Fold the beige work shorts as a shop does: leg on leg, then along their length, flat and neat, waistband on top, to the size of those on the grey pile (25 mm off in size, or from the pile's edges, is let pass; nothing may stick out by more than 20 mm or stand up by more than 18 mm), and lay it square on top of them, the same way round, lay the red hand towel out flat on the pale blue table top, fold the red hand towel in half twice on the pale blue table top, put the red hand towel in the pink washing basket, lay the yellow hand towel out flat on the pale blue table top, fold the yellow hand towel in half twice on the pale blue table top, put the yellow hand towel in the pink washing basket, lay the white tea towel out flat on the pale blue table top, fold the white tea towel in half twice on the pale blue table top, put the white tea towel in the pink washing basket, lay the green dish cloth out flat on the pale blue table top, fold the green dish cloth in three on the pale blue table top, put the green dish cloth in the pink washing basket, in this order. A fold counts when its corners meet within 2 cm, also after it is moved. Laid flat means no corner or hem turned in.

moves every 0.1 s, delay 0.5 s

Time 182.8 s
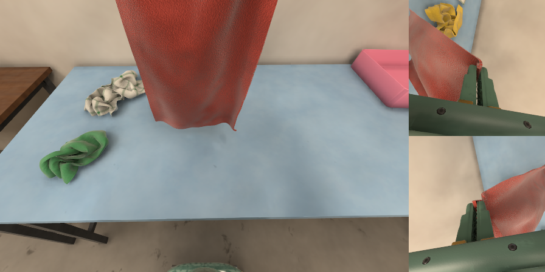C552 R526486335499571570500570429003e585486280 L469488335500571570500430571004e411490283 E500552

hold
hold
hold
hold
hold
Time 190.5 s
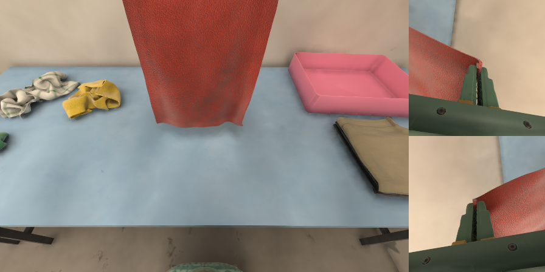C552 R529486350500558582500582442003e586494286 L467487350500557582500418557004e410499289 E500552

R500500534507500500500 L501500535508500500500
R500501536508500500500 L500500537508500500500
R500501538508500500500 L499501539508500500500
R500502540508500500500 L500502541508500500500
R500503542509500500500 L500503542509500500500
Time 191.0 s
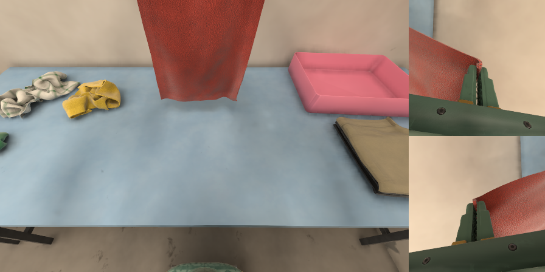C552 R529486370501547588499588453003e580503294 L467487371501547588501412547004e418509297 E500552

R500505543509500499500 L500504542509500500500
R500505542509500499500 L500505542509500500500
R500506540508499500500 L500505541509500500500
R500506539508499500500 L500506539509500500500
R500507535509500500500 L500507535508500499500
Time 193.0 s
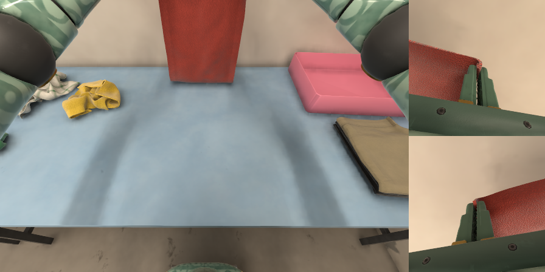C552 R529514415501516599500599484003e568526304 L468515416502516599500401516004e430530305 E500552

R500521471493500500500 L500521471493500500500
R500521471493500500500e515505495 L500522472493500500500
R500523472493501500500e514505495 L499523472493500500500
R500523472493501500500 L500523472493500500500
R499525473493500500500 L499525473493500500500
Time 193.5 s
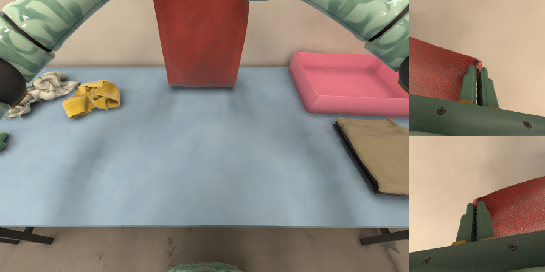C552 R529524398501526596500596474003e582531302 L468525399501526597500403526004e416537302 E500552

R499525473493500500500 L500525474493500501500
R500526474493500500500 L500527474493500501500
R500527475494500500500 L500527475493500500500
R500523480495500500500 L500523480494500500500
R500516486496500500500 L500516486496499500500
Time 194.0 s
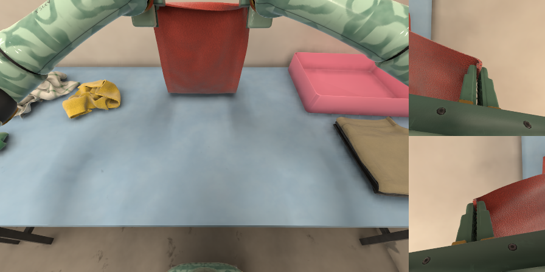C552 R529535385501536593499593464003e588534300 L468536385501536593500407536004e410543300 E500552

R500508492 L500508492
L500503497499500500500
R500500499499500500500
R500499500 L499499500499500500500
hold
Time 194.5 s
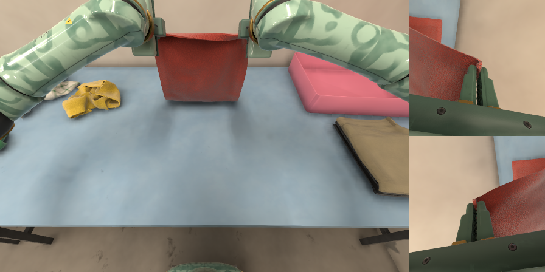C552 R529548373501545589500589455003e593539298 L467549373501545589501411545004e405549297 E500552

hold
hold
hold
hold
hold
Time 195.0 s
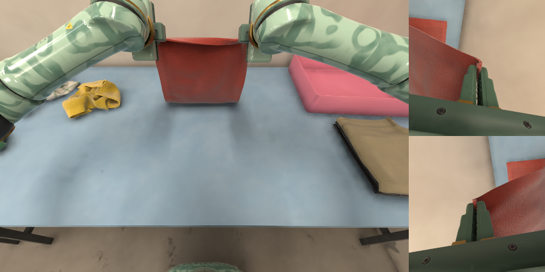C552 R529550372501547588499588453003e594540298 L467551372501547588500412547004e404550297 E500552

hold
hold
hold
hold
hold
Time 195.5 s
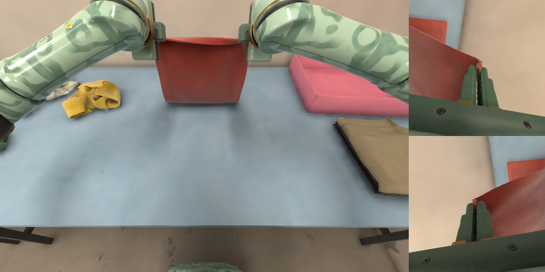C552 R529550372501547588499588453003e594540298 L467551372501547588500412547004e404550297 E500552

hold
hold
R500504494499500500500 L500504494499500500500
R499510488498500500500 L500510488498500500500
R499516482496500500500 L500516481496500500500e493504496
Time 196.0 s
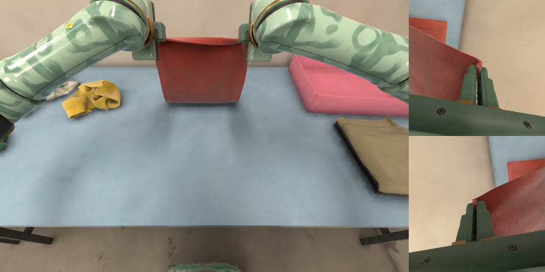C552 R529550372501547588499588453003e594540298 L467551372501547588500412547004e404550297 E500552

R499520477495500500500e505503497 L500521477495500501500e492505495
R499522475495501500500 L500523475495500501500
R499523474495501500500 L500524475495500500500
R499523475494500500500 L500524475494500500500
R498524475494500500500 L500524475494500500500
R499523475495500500500 L500523475495500501500
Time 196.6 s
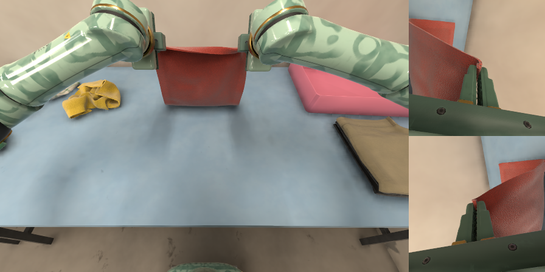C552 R528556365501551586500586449003e596542296 L467557365501551586501414551004e402552295 E500552

R499523474495500500500 L499523475495499501500
R499523475495500500500 L500523475494499500500
R499523475494500500500 L500524475494500500500
R499523475494500500500 L500524475495500500500
R499523475495500500500 L500524475495500500500
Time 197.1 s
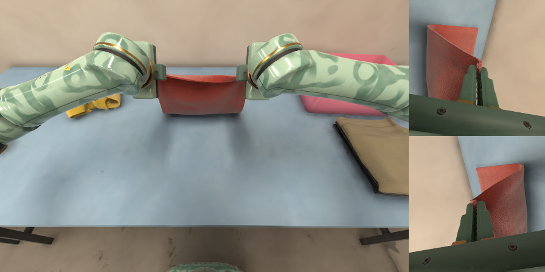C552 R528569352501559581499581441003e598546295 L467570352501558581501419558004e398558292 E500552

R500523475495500500500 L500524475494500500500
R500523475494500500500 L500523476494500500500
R499524474494500500500 L500524475494500501500
R499523475494500500500 L500524475494500501500
R499523475494500500500 L500524475494500500500
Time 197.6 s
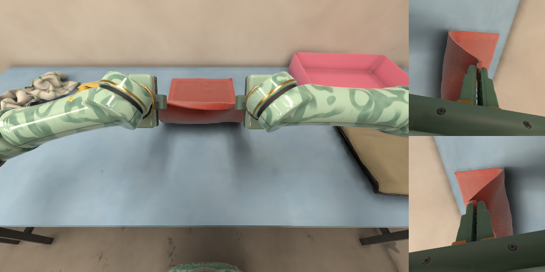C552 R527582338501566575499575434003e599551294 L467583339501566575501425566004e396563288 E500552

R500523475494500500500 L499523475494500500500
R500524474494500500500 L499524475494500500500
R500523475494500500500 L500524475494500500500
R499524475494500500500e498510498 L500524475494500500500
R499524474494500500500 L499524475493500500500
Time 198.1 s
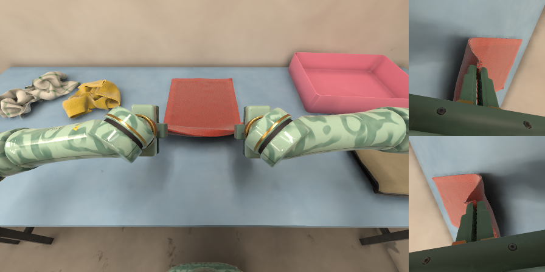C552 R527594325501573568499568427003e599557292 L467596326501573568501432573004e395569285 E500552

R499524474493500500500 L499524475493500500500
R500523476493500500500 L500523476493500501500
R500519480494500500500 L500520480494500501500
R500514486496500500500 L500514485496500500500
R500507492 L500508492
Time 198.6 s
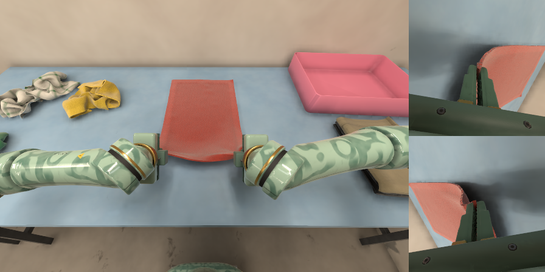C552 R527606313501579561499561421003e598562291 L467607314501579561501439579004e394574281 E500552

R500502497499500500500 L500502498499500500500
hold
hold
hold
L500499499
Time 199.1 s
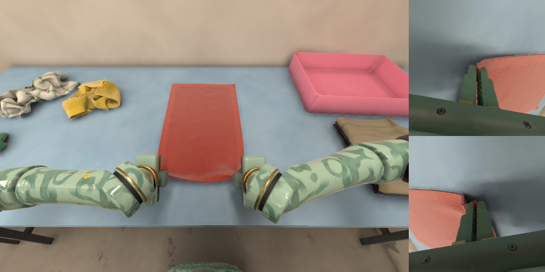C552 R527616303501585553499553415003e597569289 L466618304500585553501447585004e394580276 E500552

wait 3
R500499498495500501510 L500499498495500500510
R500499497491500501521 L501498497491500499520
R501499496489500500500 L501498496489500499500
R501499496489500500511 L500499496489499500512
R500499495488500500500 L500499495489500500500
